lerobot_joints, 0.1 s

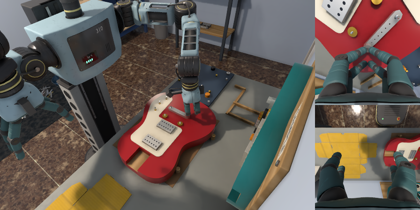R joints 0 108 28 113 -61 107 122, 354 -361 321, 0 0 -100, 0 100 0, 112, tips 19 -66 131, 19 66 131, -19 66 131, -19 -66 131. L joints 92 26 -100 87 -93 82 -168, 514 90 80, 6 5 -100, -64 77 0, 3, tips 19 10 130, 19 -9 130, -19 -8 130, -19 8 130. Torso joints 677. Base. Camera 776 -415 684, -47 53 -71, 80 60 -7
{"right_j1.pos": 0.1, "right_j2.pos": 108.4, "right_j3.pos": 28.0, "right_j4.pos": 113.2, "right_j5.pos": -60.9, "right_j6.pos": 106.6, "right_j7.pos": 122.2, "right_grip.pos": 100, "right_thumb_x.pos": 18.6, "right_thumb_y.pos": -65.9, "right_thumb_z.pos": 131.1, "right_index_x.pos": 18.6, "right_index_y.pos": 65.8, "right_index_z.pos": 131.2, "right_middle_x.pos": -18.6, "right_middle_y.pos": 65.7, "right_middle_z.pos": 131.2, "right_ring_x.pos": -18.6, "right_ring_y.pos": -65.8, "right_ring_z.pos": 131.2, "left_j1.pos": 92.0, "left_j2.pos": 25.7, "left_j3.pos": -100.0, "left_j4.pos": 87.4, "left_j5.pos": -92.6, "left_j6.pos": 81.7, "left_j7.pos": -168.0, "left_grip.pos": 3, "left_thumb_x.pos": 19.0, "left_thumb_y.pos": 9.9, "left_thumb_z.pos": 130.3, "left_index_x.pos": 18.6, "left_index_y.pos": -9.3, "left_index_z.pos": 130.5, "left_middle_x.pos": -18.6, "left_middle_y.pos": -7.7, "left_middle_z.pos": 130.2, "left_ring_x.pos": -18.6, "left_ring_y.pos": 7.8, "left_ring_z.pos": 130.1, "t1.pos": 676.7, "forward.pos": 0.0, "left.pos": 0.0, "turn_left.pos": 0.0}

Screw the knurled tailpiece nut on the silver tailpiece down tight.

{"right_j1.pos": 0.2, "right_j2.pos": 108.2, "right_j3.pos": 28.0, "right_j4.pos": 113.2, "right_j5.pos": -61.0, "right_j6.pos": 106.7, "right_j7.pos": 122.2, "right_grip.pos": 100, "right_thumb_x.pos": 18.6, "right_thumb_y.pos": -65.8, "right_thumb_z.pos": 131.2, "right_index_x.pos": 18.6, "right_index_y.pos": 65.7, "right_index_z.pos": 131.2, "right_middle_x.pos": -18.6, "right_middle_y.pos": 65.7, "right_middle_z.pos": 131.2, "right_ring_x.pos": -18.6, "right_ring_y.pos": -65.7, "right_ring_z.pos": 131.2, "left_j1.pos": 92.2, "left_j2.pos": 25.9, "left_j3.pos": -99.9, "left_j4.pos": 87.7, "left_j5.pos": -92.3, "left_j6.pos": 82.6, "left_j7.pos": -159.2, "left_grip.pos": 13, "left_thumb_x.pos": 18.5, "left_thumb_y.pos": 15.3, "left_thumb_z.pos": 131.1, "left_index_x.pos": 18.6, "left_index_y.pos": -15.6, "left_index_z.pos": 131.4, "left_middle_x.pos": -18.6, "left_middle_y.pos": -14.6, "left_middle_z.pos": 130.9, "left_ring_x.pos": -18.6, "left_ring_y.pos": 14.7, "left_ring_z.pos": 130.7, "t1.pos": 676.8, "forward.pos": 0.2, "left.pos": 0.0, "turn_left.pos": 0.0}
